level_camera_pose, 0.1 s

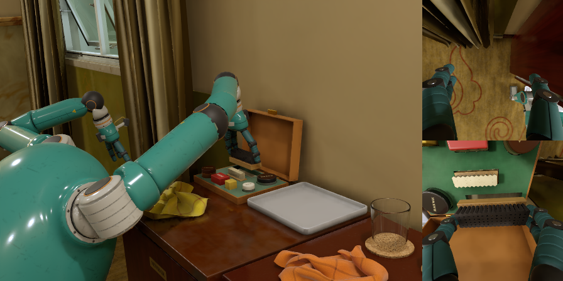R 73 439 1450, 19 97 12, -52 0 85, 113, tips 0 -66 146, 12 64 147, -12 64 147. L -339 479 1594, 29 94 17, 51 0 -86, 126, tips 0 75 145, 12 -74 147, -12 -74 147. Base. Camera 520, -2 26 97, 100 7 0
R518610613519597512448500585113t500500500i500500500m500500500 L415620649529594517551500414126t500500500i500500500m500500500 B500500500

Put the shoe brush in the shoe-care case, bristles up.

R518612613519597512448500585098t500515503i500487502m500489502
